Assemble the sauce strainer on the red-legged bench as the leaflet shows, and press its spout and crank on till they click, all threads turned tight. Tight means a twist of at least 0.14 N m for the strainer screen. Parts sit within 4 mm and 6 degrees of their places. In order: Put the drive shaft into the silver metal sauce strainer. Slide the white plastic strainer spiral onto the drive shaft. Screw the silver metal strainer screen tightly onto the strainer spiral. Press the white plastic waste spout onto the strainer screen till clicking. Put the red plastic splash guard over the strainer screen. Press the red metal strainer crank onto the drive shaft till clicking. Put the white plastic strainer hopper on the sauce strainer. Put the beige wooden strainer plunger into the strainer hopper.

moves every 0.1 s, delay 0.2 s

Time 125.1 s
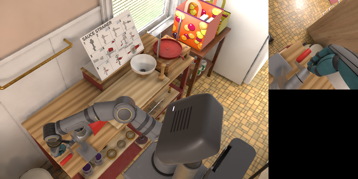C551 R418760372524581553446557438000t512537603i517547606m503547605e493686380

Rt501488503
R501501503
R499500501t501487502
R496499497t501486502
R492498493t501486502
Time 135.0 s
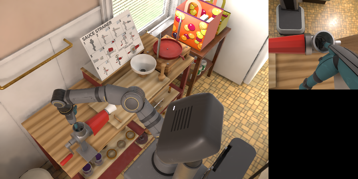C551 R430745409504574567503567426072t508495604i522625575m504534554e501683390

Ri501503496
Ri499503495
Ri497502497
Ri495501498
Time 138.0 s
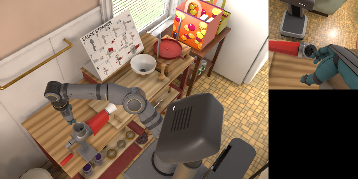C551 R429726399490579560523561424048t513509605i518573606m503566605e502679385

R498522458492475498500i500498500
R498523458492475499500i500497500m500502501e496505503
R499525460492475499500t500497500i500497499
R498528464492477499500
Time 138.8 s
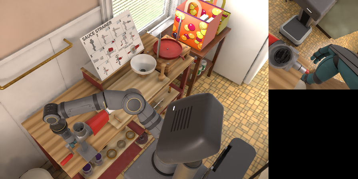C551 R427739374468588536561548437042t513512605i518567605m503567606e500681386

R496533509
R497522507
hold
hold
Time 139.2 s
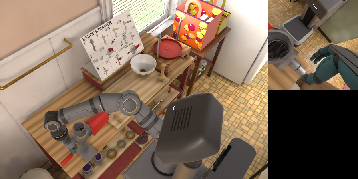C551 R425750373466589530567545441042t513512604i518566606m503567606e497685387

hold
hold
R500501502t500503500i500497500m500497500
R499504503t500504500m500498500
R498508504t501511499i500493499m500496499
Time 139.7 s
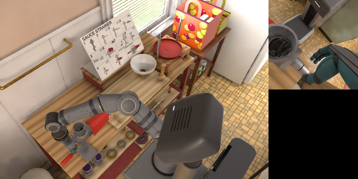C551 R424753374466589530567545441042t513512604i518566606m503567606e496687388

R497511505t500502500i500498500m500498500
R496513505t500499500i500501500m500499500
R496513506
R496512505
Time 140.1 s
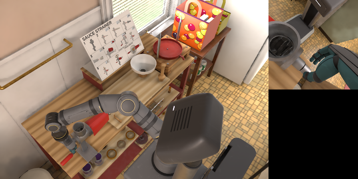C551 R423755375466589530567545441031t513519604i518561605m503563605e495688388

R497509504
R498506503
hold
R500501501
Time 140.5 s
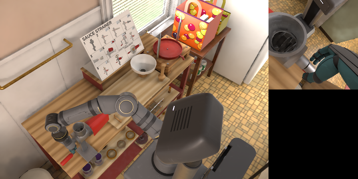C551 R422759376466589530567545441035t513516604i518564605m503563605e494690389

hold
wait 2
Rt500502500i500497500m500497500
Rt500505500i500495500m500495500
Ri500495500m500495500
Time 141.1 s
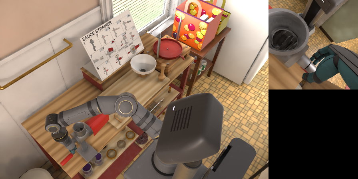C551 R422760376466589530567546441035t513516604i518564605m503563605e494690389

Rt500504500i500495500m500495500
Rt500504500i500495500m500495500
Rt500504500i500495500m500495500
Rt500504500i500494500m500499500
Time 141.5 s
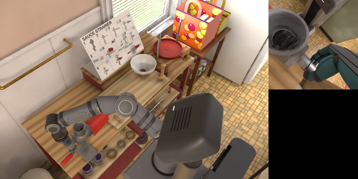C551 R422760376466589530567546441025t513520604i518558605m503557605e494690389

Rt499500500i500498500m500499500
Rt500507498i500495498m500497498
Rt501514496i500491497m500494498
Rt502519494i499488496m500492497
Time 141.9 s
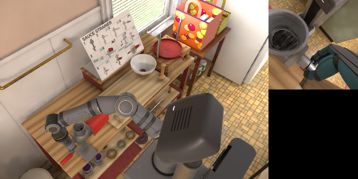C551 R422760376466589530567545441021t513522605i518555606m503556606e494690389

hold
Rt502518494i499488496
hold
hold
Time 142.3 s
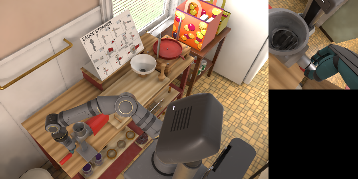C551 R422760376466589530567545441018t513524604i517554605m503555605e494690389

R500499500501500499500
R500499500503500497500
R500499500505500496500
R500499500505500496500
R500499500504500497500
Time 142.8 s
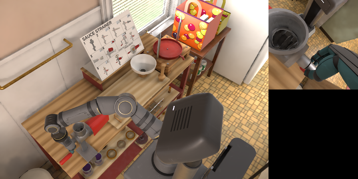C551 R422760376467589531568545442018t513524604i517554605m503555605e493691388

R499499499
R498500498
R497500497
R496499496
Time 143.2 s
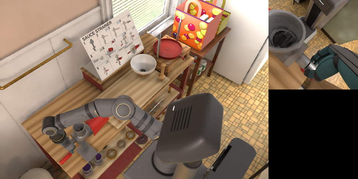C551 R422760376470589535569545444018t513524604i517554605m503555605e491692386

R496499496
R497499496
R497499497t500517495i500487496
hold
